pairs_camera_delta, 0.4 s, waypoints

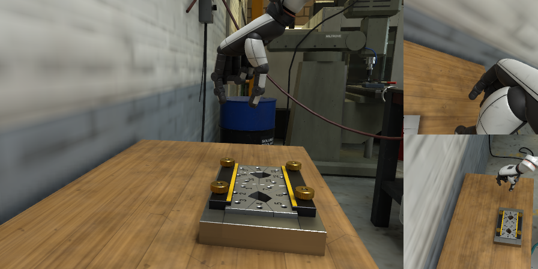R 85 -87 740, -4 97 22, -79 -16 59, 39, tips 21 25 177, 21 108 178, 9 62 105, -14 57 93, -30 56 84. Base. Camera 243, 1 -98 -20

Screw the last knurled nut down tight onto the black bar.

done
